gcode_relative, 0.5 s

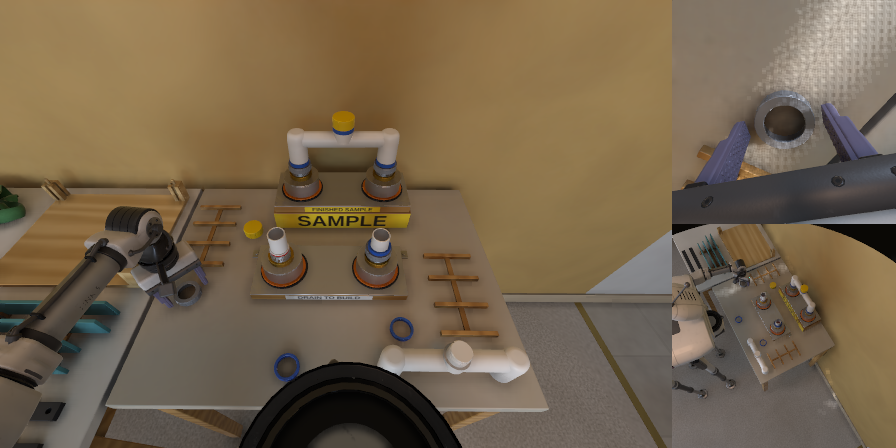R 529 389 822, -1 0 -100, -77 63 1, 74. Base. Camera 248 9 1419, 66 8 -75, 11 -99 0

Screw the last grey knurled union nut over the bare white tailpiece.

G91 G1 X-0.7 Y-0.4 Z-3.5 A0.0 B0.0 C0.0 S53.7
